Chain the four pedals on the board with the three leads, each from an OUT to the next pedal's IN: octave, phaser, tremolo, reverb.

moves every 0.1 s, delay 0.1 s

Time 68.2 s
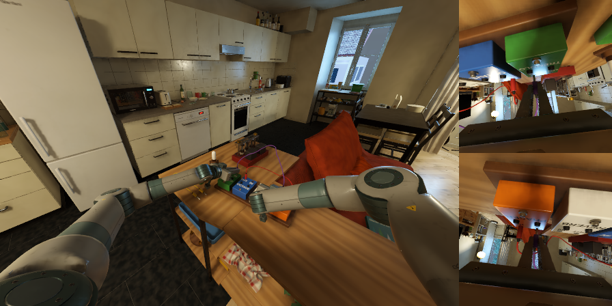C530 R568640396560541569424500566012e585564309 L513641438562541567427500568012e402609343 E525529

R500521498 L501519498
R499522498 L501521498
R500524498497500502500 L500523498
R499523498 L500520498
L500516497
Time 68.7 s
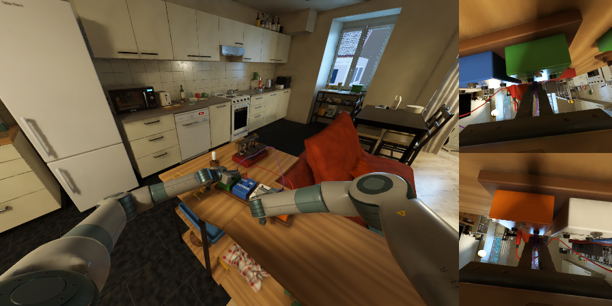C530 R569645397560539569425500566012e583568310 L513645439563539567427500568012e404612343 E525530

hold
hold
hold
hold
hold
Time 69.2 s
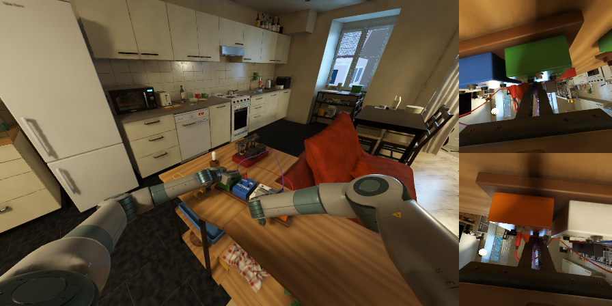C530 R569645398561538570425500566012e583569311 L513645440563538567427500568012e404613343 E525529

R499511497 L500511497e500492505
R499505497 L500506497
R499500497 L500500497
R499495497 L500495497
R499494497 L500494497
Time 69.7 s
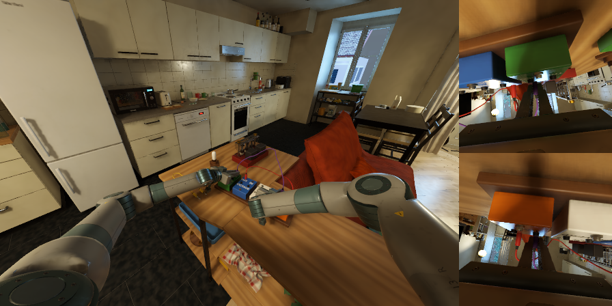C530 R569645397560540569425500566012e583568310 L513644439563540567427500568012e403611343 E525529

hold
hold
hold
hold
hold
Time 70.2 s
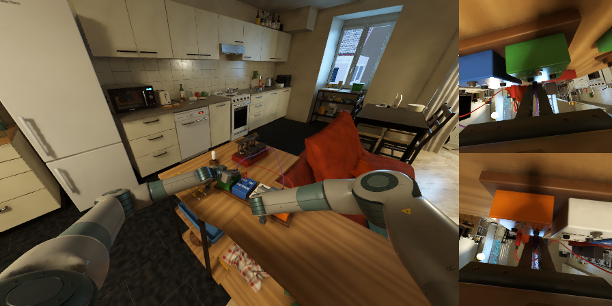C531 R568645395559543568425500566012e584566308 L513644437562543566427500568012e402609342 E525529

R499496498501500500516 L501496498501500500516
R500498498 L501498498
hold
R500501499
R498499497 L498500497
R495494493 L494495493
